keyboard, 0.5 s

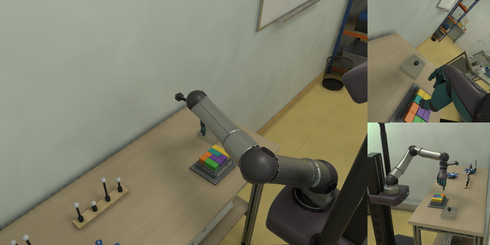R 98 843 1007, 0 100 0, 60 0 80, 37, tips 15 11 125, 15 82 126, 7 44 74, -10 40 66, -22 39 59. Base. Camera 1008, 0 63 78, 100 1 0

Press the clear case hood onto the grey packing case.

> d7 f10 w24 x6 thumb 1 3 0 index 0 -4 0
